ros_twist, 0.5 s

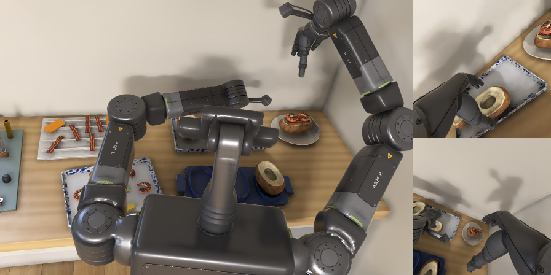R 560 -203 1226, 0 0 -100, 100 0 0, 96, tips 15 -12 123, 21 106 124, 4 106 125, -13 107 122, -28 104 102. L 620 -41 930, 0 0 -100, -99 -14 0, 85, tips 15 3 125, 24 -97 126, 6 -97 125, -10 -40 66, -21 -39 59. Base. Camera -426 58 1732, 77 -3 -63, 5 -99 11

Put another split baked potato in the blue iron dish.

right_twist: {linear: {x: 0.000, y: 0.000, z: 0.000}, angular: {x: 0.00, y: 0.00, z: 0.00}}
right_gripper: {position: 0.096}
right_thumb: {thumb_x: 0.000, thumb_y: 0.000, thumb_z: 0.000}
right_index: {index_x: 0.000, index_y: 0.000, index_z: 0.000}
right_middle: {middle_x: 0.000, middle_y: 0.000, middle_z: 0.000}
right_ring: {ring_x: 0.000, ring_y: 0.000, ring_z: 0.000}
right_little: {little_x: 0.000, little_y: 0.000, little_z: 0.000}
left_twist: {linear: {x: -0.001, y: -0.001, z: -0.047}, angular: {x: 0.00, y: 0.00, z: 0.00}}
left_gripper: {position: 0.085}
left_thumb: {thumb_x: 0.000, thumb_y: 0.000, thumb_z: 0.000}
left_index: {index_x: 0.000, index_y: 0.000, index_z: 0.000}
left_middle: {middle_x: 0.000, middle_y: 0.000, middle_z: 0.000}
left_ring: {ring_x: 0.000, ring_y: 0.000, ring_z: 0.000}
left_little: {little_x: 0.000, little_y: 0.000, little_z: 0.000}
cmd_vel: {linear: {x: 0.000, y: 0.000}, angular: {z: 0.000}}
